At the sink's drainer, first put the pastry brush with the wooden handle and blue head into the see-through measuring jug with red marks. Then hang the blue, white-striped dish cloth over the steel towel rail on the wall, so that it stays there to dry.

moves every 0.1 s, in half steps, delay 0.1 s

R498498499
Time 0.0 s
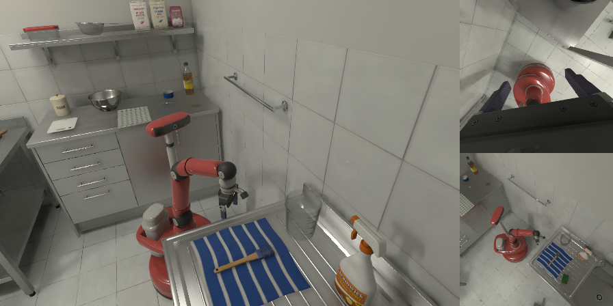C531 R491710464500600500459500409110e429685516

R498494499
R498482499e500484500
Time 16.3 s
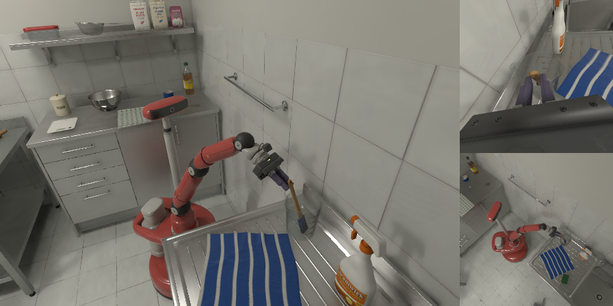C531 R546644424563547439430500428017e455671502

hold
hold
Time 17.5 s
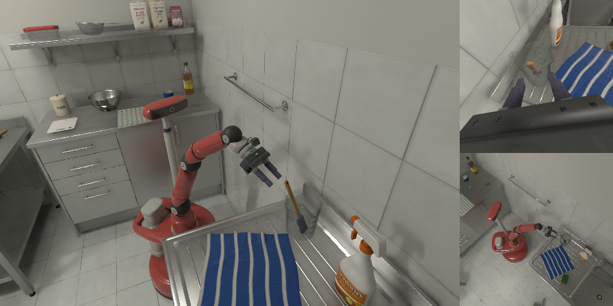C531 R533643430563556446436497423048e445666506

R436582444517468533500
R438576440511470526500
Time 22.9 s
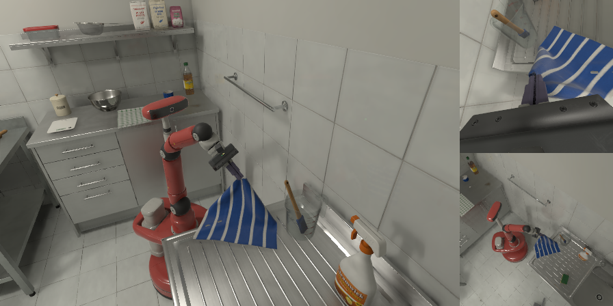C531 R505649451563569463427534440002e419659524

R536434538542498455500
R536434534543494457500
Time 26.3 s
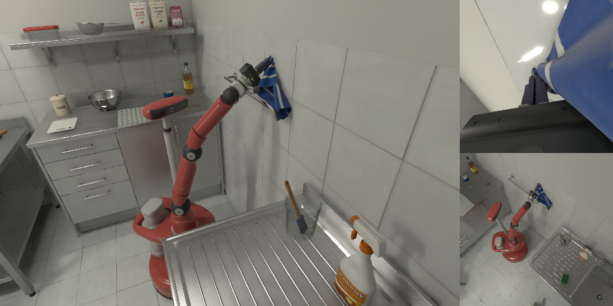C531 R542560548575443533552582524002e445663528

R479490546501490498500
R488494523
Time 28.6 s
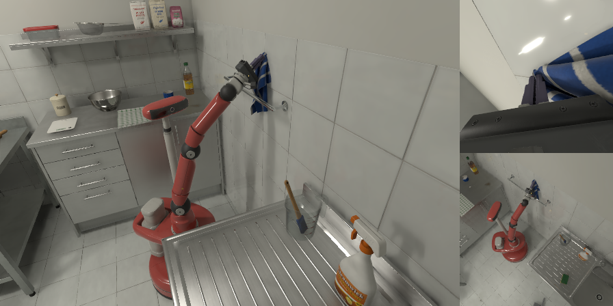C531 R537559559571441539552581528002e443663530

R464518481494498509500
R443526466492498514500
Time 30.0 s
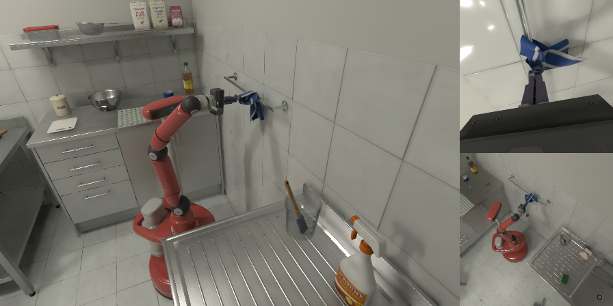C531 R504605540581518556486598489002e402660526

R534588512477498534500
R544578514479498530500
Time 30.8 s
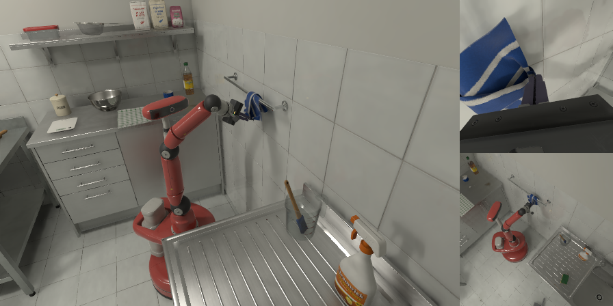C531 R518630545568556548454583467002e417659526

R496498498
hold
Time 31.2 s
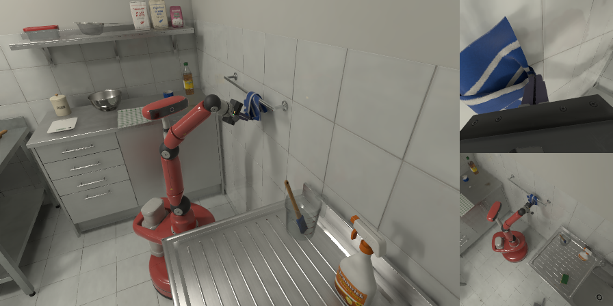C531 R517630545568556548455583467002e417659526

hold
hold
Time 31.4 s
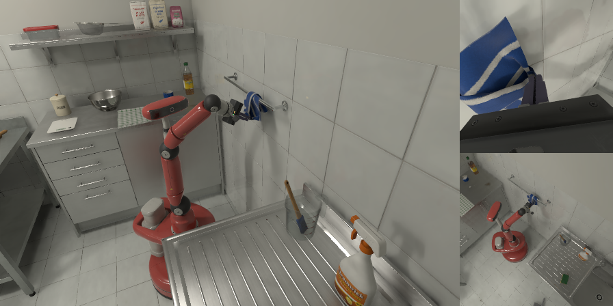C531 R517630545568556548455583467002e417659526

hold
hold
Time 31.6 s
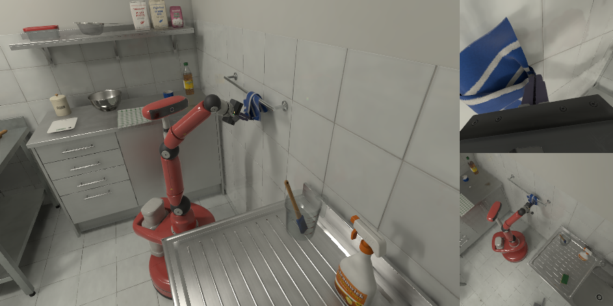C531 R517630545568556548455583467002e417659526

hold
hold
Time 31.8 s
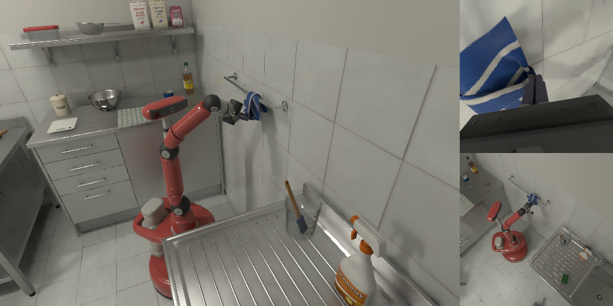C531 R517630545568556548455583467002e417659526

hold
hold
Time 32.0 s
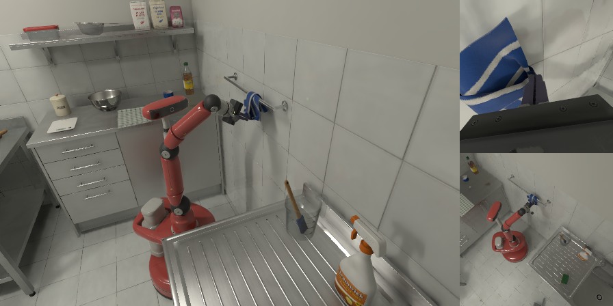C531 R517630545568556548455583467002e417659526

hold
hold
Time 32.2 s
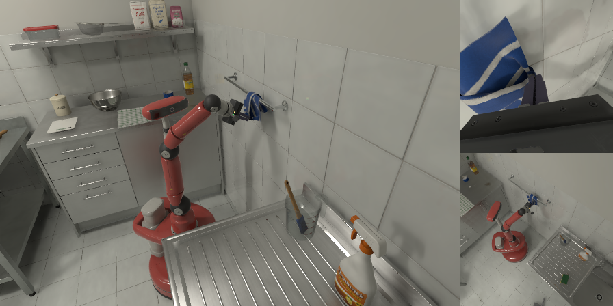C531 R517630545568556548455583467002e417659526

hold
hold
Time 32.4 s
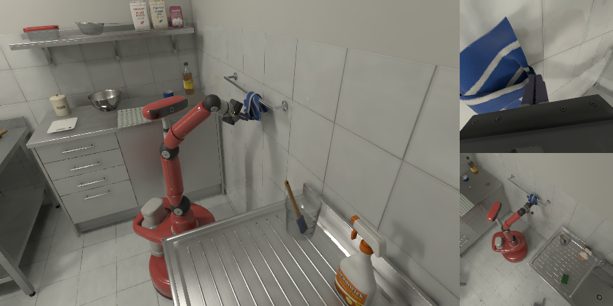C531 R517630545568556548455583467002e417659526

R497498497500500500540
R497498497500500500540
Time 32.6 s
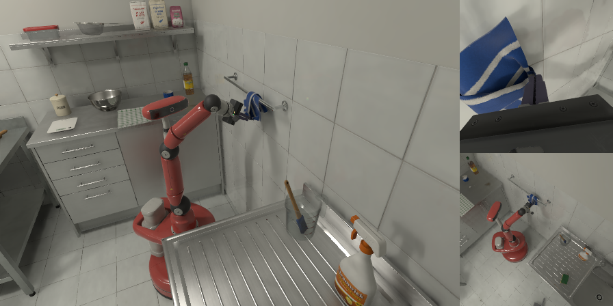C531 R517630545568556548455583467002e417659526

R495498496500500500540
R493496495500500500528
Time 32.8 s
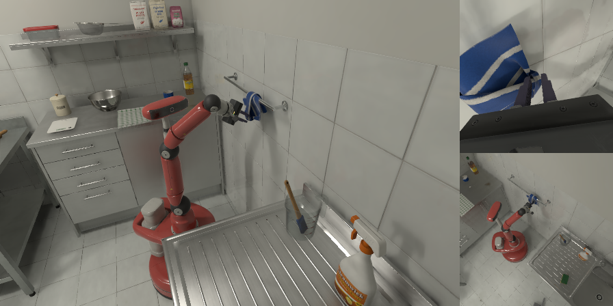C531 R517630544568556548455583467027e417659526

R487496490501500498500
R479498483503500497505
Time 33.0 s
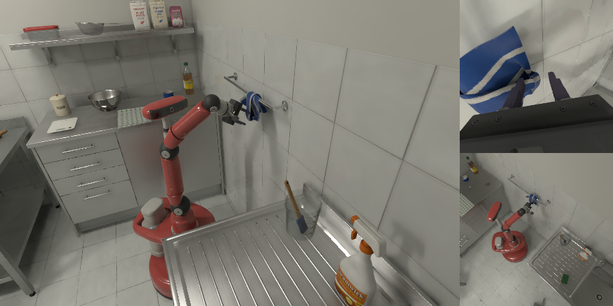C531 R517630544568556548455583467048e417659526

R465496469504500495500
R456496458505500493505
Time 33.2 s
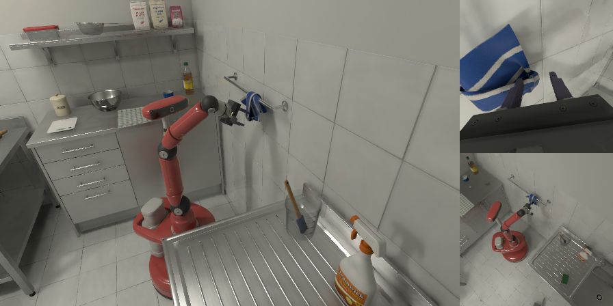C531 R514630542568554549456584468053e414659526

R452496454505500493500
R453496457505500493500
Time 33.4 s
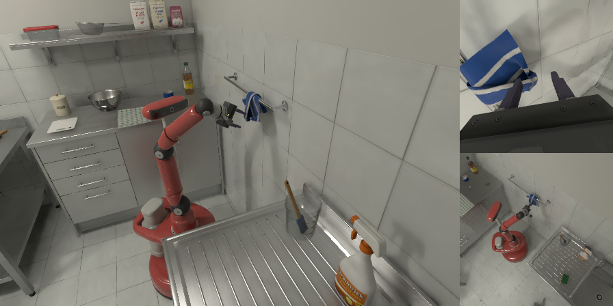C531 R509629537570552550458586470058e410659527

R464498466
R476498475502500496500
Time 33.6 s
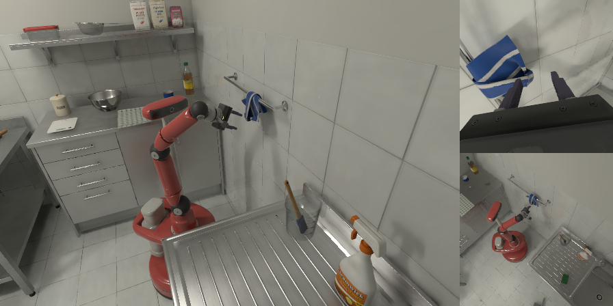C531 R505629533571549550460587471058e405660527

R488500487
R496500494500500500503
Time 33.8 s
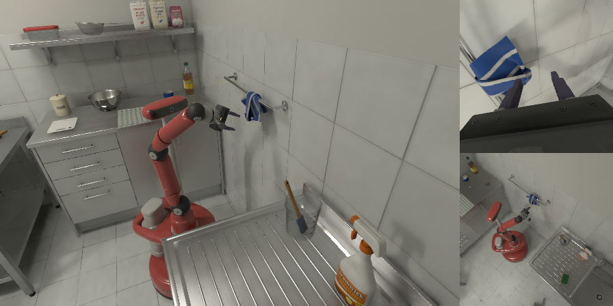C531 R503629531571548551461588472058e403660527

hold
hold
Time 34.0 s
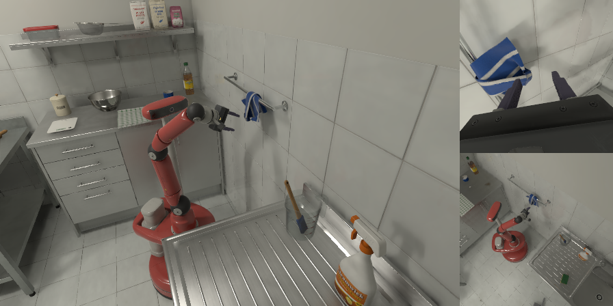C531 R503629531571548551461587472061e402660527

hold
hold
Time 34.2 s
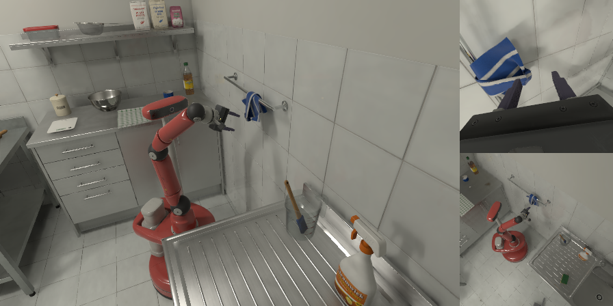C531 R503629531571549551461587472061e403660527

hold
hold
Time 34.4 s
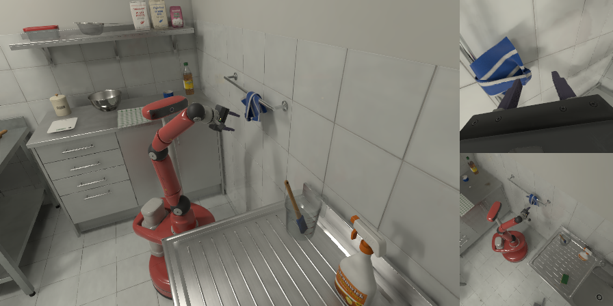C531 R503629531571549551461587471061e403660527

hold
hold
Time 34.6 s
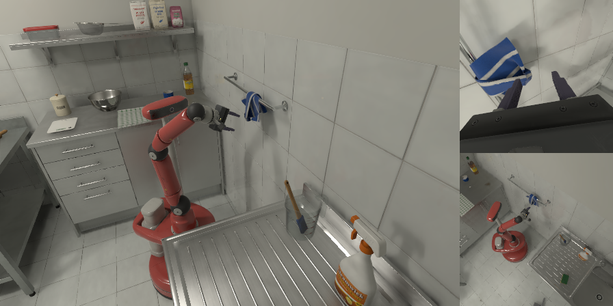C531 R503629531571549551461587471061e403660527

hold
hold
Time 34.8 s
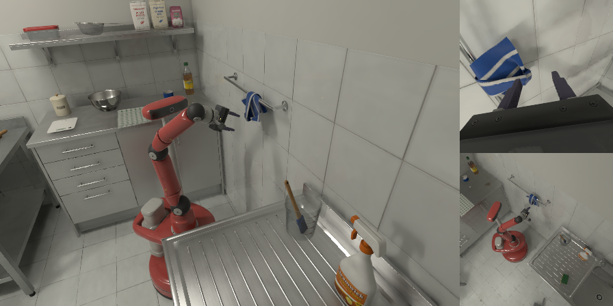C531 R503629531571549551461587471061e403660527

hold
hold
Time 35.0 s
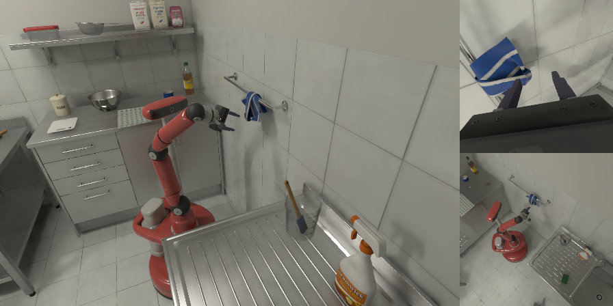C531 R503629531571549551461587471061e403660527

hold
hold
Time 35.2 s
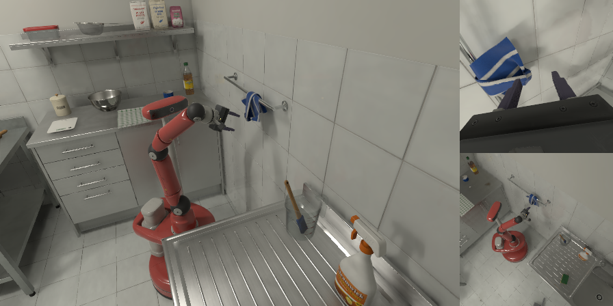C531 R503629531571549551461587471061e403660527

hold
hold
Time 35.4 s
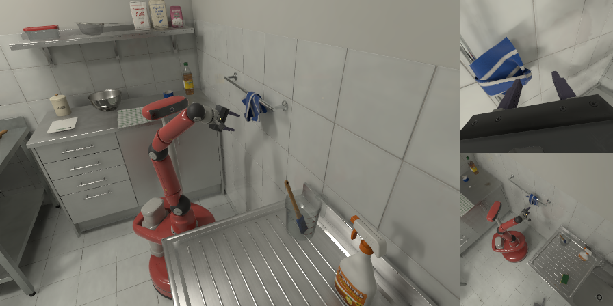C531 R503629531571549551461587471061e403660527

done
